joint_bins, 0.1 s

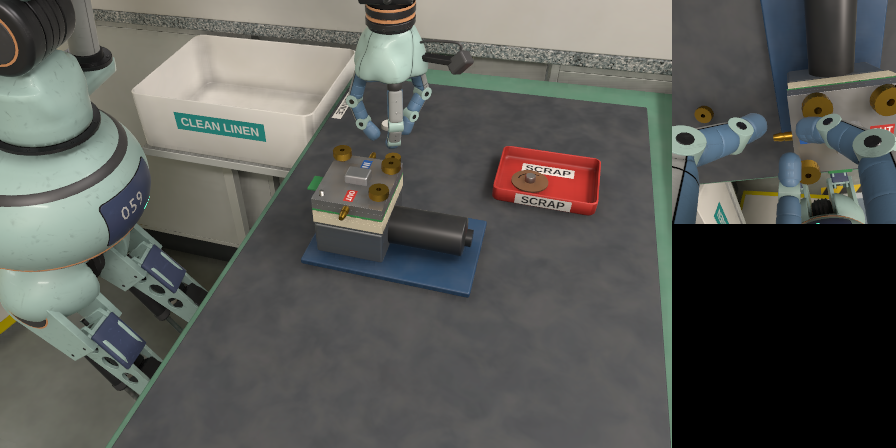R joints -2 22 99 0 50 135, 484 14 161, 1 0 -100, -69 -73 0, 27, tips 0 -23 147, 16 10 146, -16 15 146. Torso joints 258. Base. Camera 595 -674 603, -21 73 -66, 97 23 -6

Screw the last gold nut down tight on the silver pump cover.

121 128 129 127 127 90 53 128 128 128 129 128 128 128 128 128 128 128 128 128
